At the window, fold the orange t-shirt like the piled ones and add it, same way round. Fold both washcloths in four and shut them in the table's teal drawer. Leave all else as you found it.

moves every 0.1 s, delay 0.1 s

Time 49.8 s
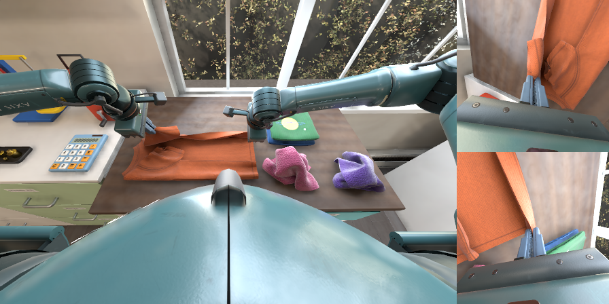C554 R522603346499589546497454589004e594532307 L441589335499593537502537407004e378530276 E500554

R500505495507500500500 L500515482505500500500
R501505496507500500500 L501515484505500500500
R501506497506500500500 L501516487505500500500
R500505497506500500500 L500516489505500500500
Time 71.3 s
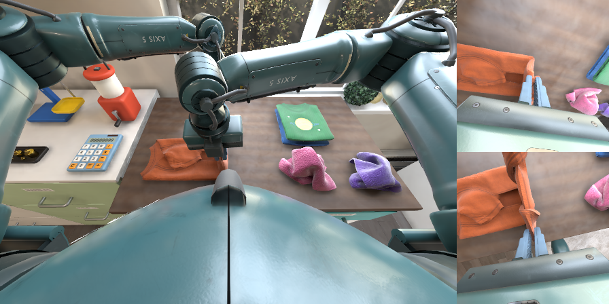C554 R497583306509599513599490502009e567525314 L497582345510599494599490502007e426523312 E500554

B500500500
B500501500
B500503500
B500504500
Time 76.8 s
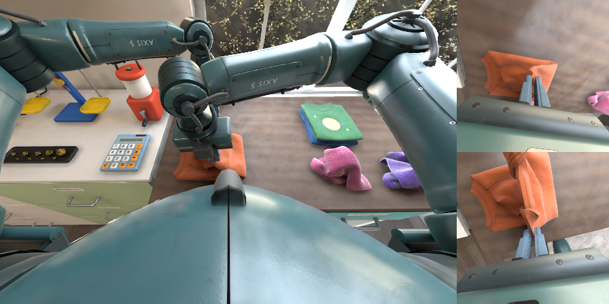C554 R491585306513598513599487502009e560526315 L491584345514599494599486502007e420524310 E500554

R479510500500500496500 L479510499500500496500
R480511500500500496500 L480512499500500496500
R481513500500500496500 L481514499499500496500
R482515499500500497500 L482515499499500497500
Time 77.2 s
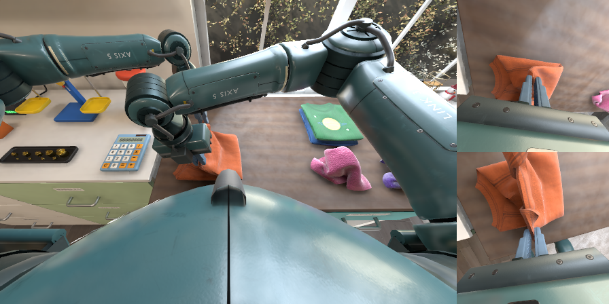C554 R481590305521597513598479502009e544528313 L480590344521598493598480502007e407529305 E500554

R483517499500500497500 L483517499500500497500
R484519500500500497500 L484519499500500497500
R486519500500500497500 L486518500500500497500
R489518500 L489517500500500497500
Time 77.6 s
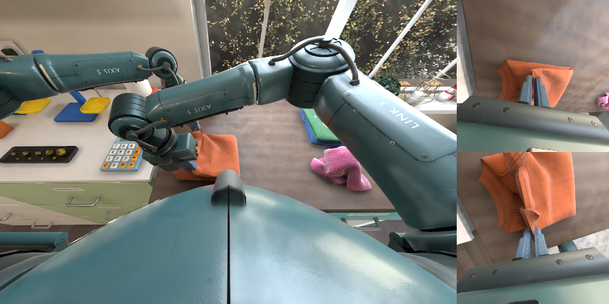C554 R474598305525596513597474502009e534533311 L473597344525597493597475502007e401534301 E500554

R491516500501500499500 L491516500
R493514500 L493514500
R494512500 L494513500
R496511500 L496511499
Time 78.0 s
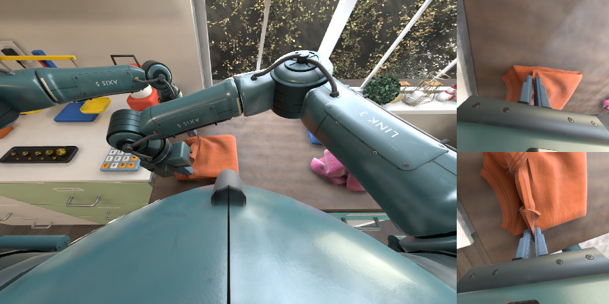C554 R471605305526596514596473502009e530536309 L470604344527596493596474502007e399537300 E500554

R498507500 L498507500
hold
L500500500
hold
hold
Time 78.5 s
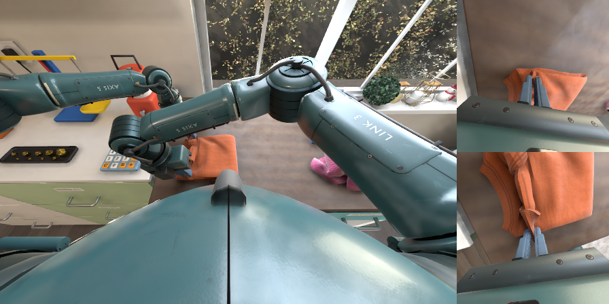C554 R470606305526596514596474502009e529537309 L469605344526596493596474502007e399538300 E500554

hold
hold
L500499501
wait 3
R499501500500500502500 L499502500500500496500
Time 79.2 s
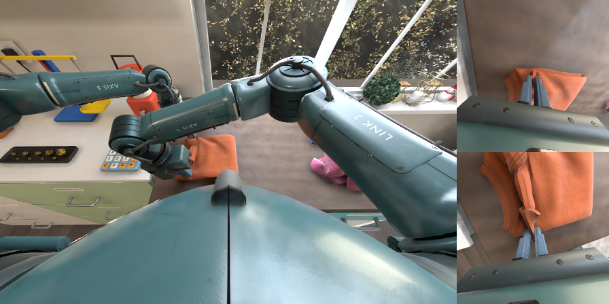C554 R470606305526596514596474502009e529537309 L469605344526596493596474502007e399538300 E500554

R498502500500500504500 L498503500500500492500
R497502500499500504500 L496502500500500491500
R496501500499500504505 L497500500501500492504
R496500499500500503500 L496500500
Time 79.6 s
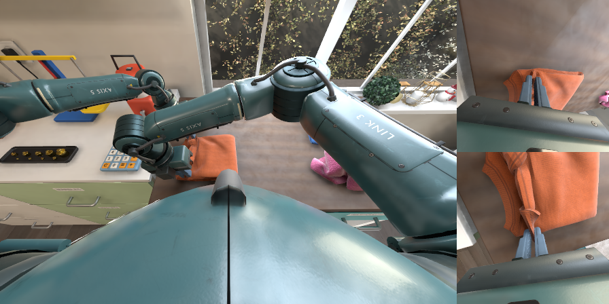C554 R469607305520597513598479502013e531538310 L468606344537593494593463502009e395541296 E500554

R496500499500500501508 L496500500500500498513
R496500500 L496500499
R496499500500500500511 L496499499500500500513
R495499500 L496499500
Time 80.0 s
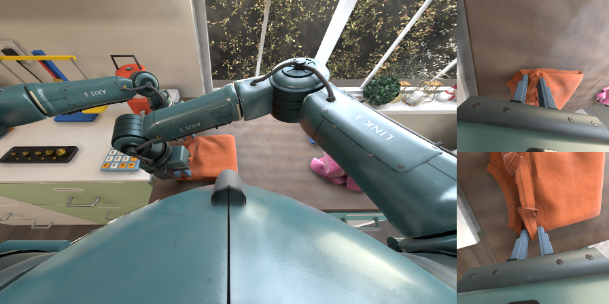C554 R468607305520597513598480502025e531538310 L467606344539592494592461502026e393541295 E500554

R494499500 L495499500
R492499500500500503500 L492500500500500501500
R490500500500500505500 L490500500500500503500
R488500500500500505500 L488500500500500504500
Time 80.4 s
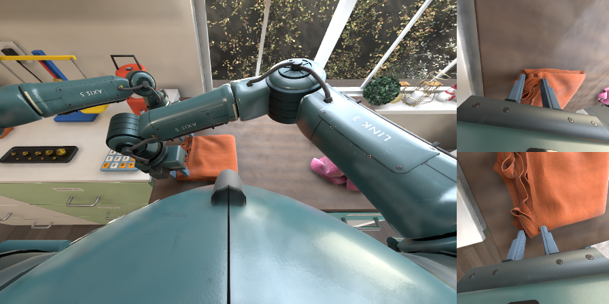C554 R465606305517598513598483502032e529538309 L464605344538592494593462502032e392541294 E500554

R486500500500500506500 L486500500500500503500
R486500500500500506500 L486500500500500503500
R487500500500500506500 L487500500500500503500
R490500500500500506500 L490500500500500504500
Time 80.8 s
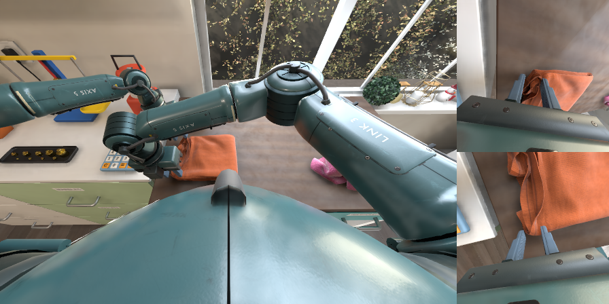C554 R458607305508599513600492502032e528539309 L457605344533594494594467502032e390539292 E500554

R493499500500500505504 L492499500500500505504
R496495500500500504500 L496495500500500508500e505489506
R499490500500500502507 L498490500499500511505
R502483500500500501500 L500483500499500513500
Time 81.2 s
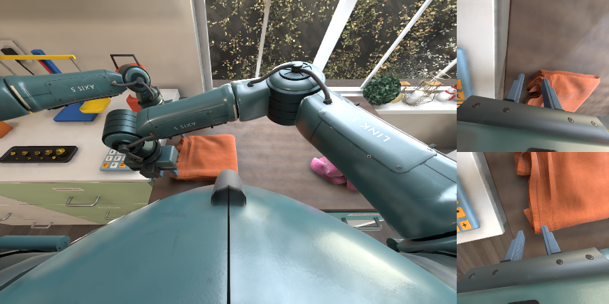C554 R456604305502599513600498502040e529538309 L455602344522597494598478502041e392535294 E500554

R502479500500500501505 L501479500500500513505
R502479500500500502500 L503479500500500513500
R502482500500500502503 L504482501500500513500
R505486500500500502500 L507485501500500509500
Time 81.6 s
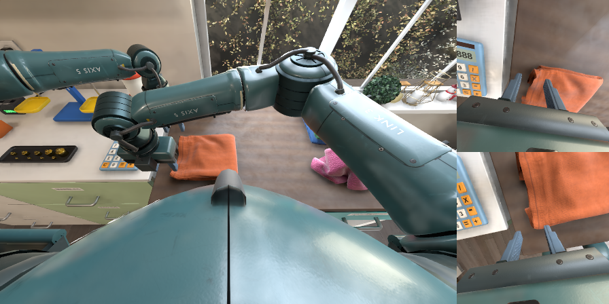C554 R457595305499599513600500502048e532534310 L456594344502600493600498502046e398528299 E500554

R507488500500500502503 L509488500500500505506
R511490500500500502500 L512490500499500503500
R514491500500500502503 L516491500499500503500
R518491500500500503500 L519492501500500502500
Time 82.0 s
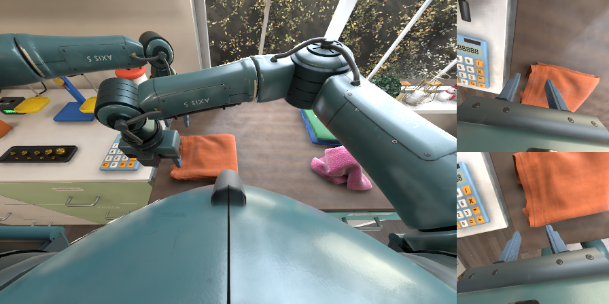C554 R462590305496599513600504502054e538531312 L462589344496600493600504502052e404525303 E500554

R521492500500500503503 L521492501500500502506
R525494501500500502500 L523493501500500503500
R527495501500500502503 L526495500500501503500
R529496500500500502500 L527496500500500502500
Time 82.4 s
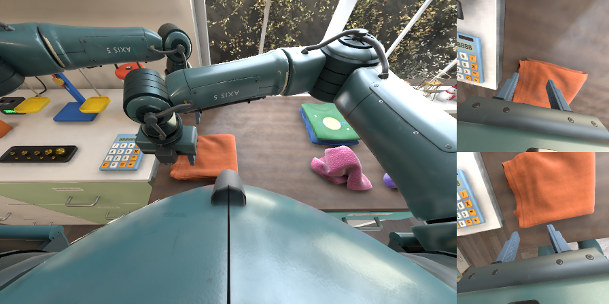C554 R472588305492599513600508502060e550530315 L472586344492599493600508502058e413523307 E500554

R528498500499500502500 L526498500500500502500
R518499500 L517499501
L506500501500500501503
R500500500500500500500 L499500500
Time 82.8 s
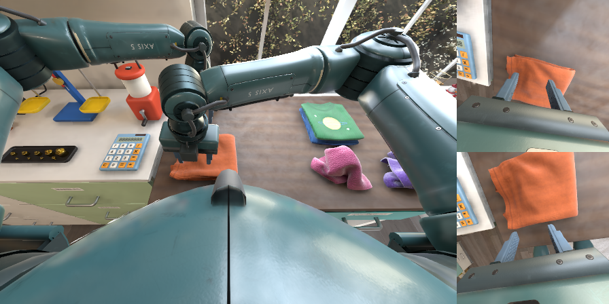C554 R480587305490599512599510502060e559530315 L479586344490599492599510502058e420523310 E500554

hold
hold
hold
L500500500
hold
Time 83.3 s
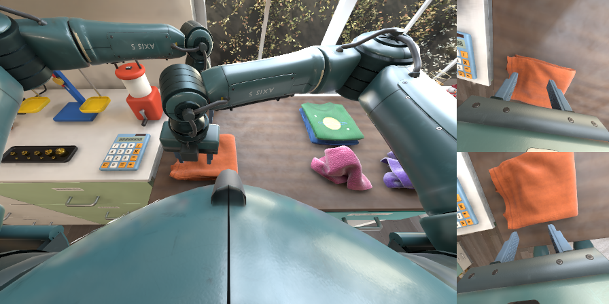C554 R480587305490599512599510502060e560530315 L479586344490599493599510502061e420523310 E500554

hold
R515503500 L516503500
R531505501 L531505499
R537507501 L537507499
R533507501 L533507499
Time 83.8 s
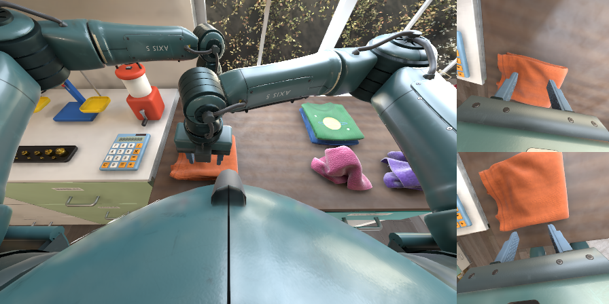C554 R490589306489599512599510502060e570532314 L489587344490599492599511502061e429524313 E500554

R527508501 L527508499
R524510501500500500494 L524509499501500499494
R521511500 L521511499
R518511500500500499490 L518512499500500500488
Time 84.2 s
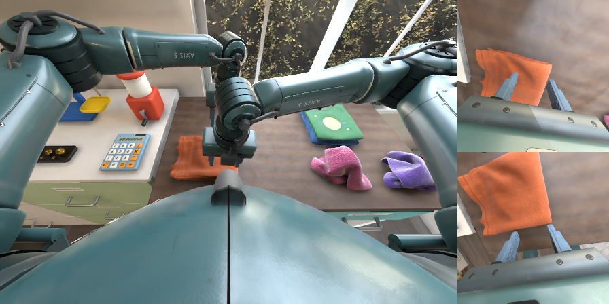C554 R501593306489599512599511502054e582534312 L500591344490599493599510502055e439527314 E500554

R515512500 L516513500
R513514500500500500494 L514514500500500500494
R511515500 L511515499
R509515500e508505496 L508514500
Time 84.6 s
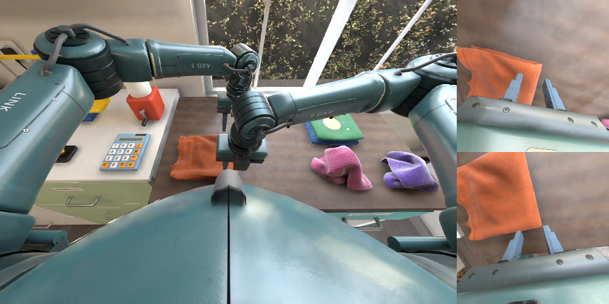C554 R506598306490599512599510502042e586536311 L506597343490599492599510502043e444530315 E500554

R505510500e504502498 L504509500
Re501499500
Le500500500
hold
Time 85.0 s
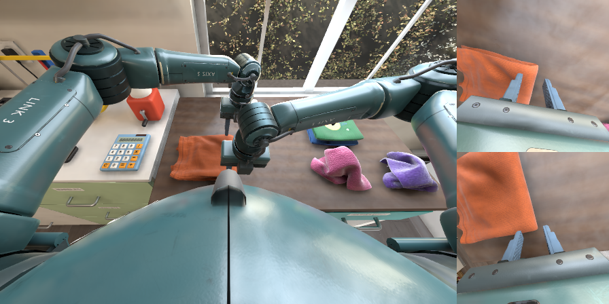C554 R508602306490599512599510502042e589538310 L507600343490599492599510502043e447532315 E500554

hold
L500502500
hold
R500500501
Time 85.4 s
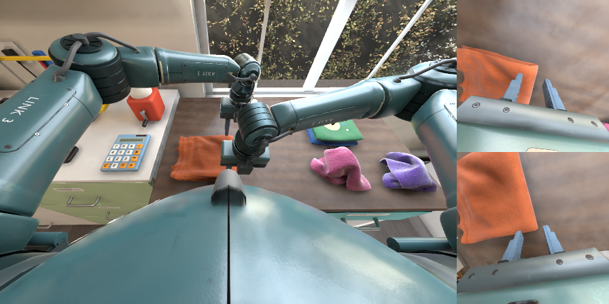C554 R508602306490599512599510502042e588538310 L507601343490599493599510502043e447532315 E500554

L500501500
hold
L500500500
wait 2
R499504500 L499505500
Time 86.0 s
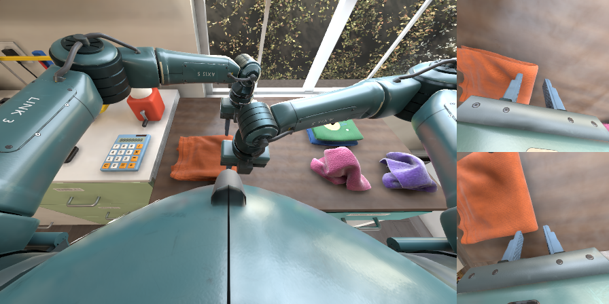C554 R508602306490599512599510502042e588538310 L507601343490599493599510502043e447532315 E500554

R498509500 L497509500
R498513500 L496513500
R497514500 L496514500
R497514500 L496515500
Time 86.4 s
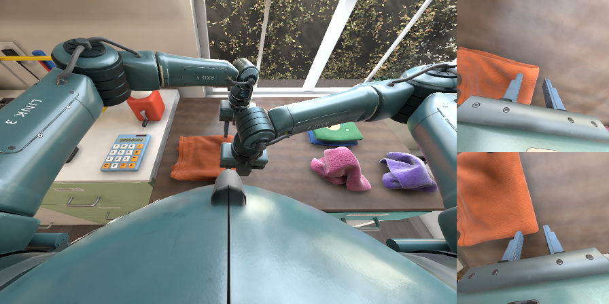C554 R508606306490599512599510502042e587541310 L506605343490599493599510502043e446535315 E500554

R497514500 L496514501
R498513500 L496513500
R498511500 L497511500
R499506500 L498506500
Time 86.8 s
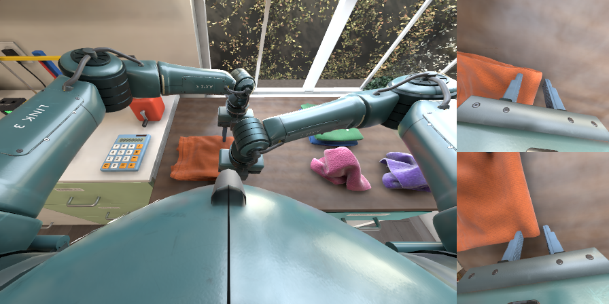C554 R506612306490599512599510502042e586544310 L505611344490599493599510502043e445537315 E500554

hold
hold
R499502500500500500495 L498503500500500500495
R497502500500500500489 L497503500500500500489
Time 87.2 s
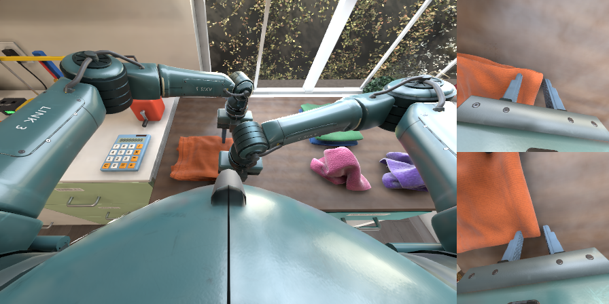C554 R506613306490599513599510502042e586545310 L504612344490599493599510502042e445538315 E500554

R497502500 L496503500
R497502500500500499494 L497503500500501499493
R498502500 L497503500
R498502500499500500495 L497504500500500500494
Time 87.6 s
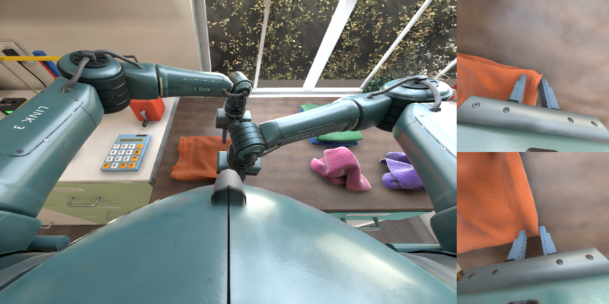C554 R505613306489599513599510502026e584545311 L503612344490599493599510502028e444537315 E500554

R497502500 L497504500
R497502500500500499494 L497503500500500499494
R497502500 L496504500
R497502500500500500493 L497504500499500500493
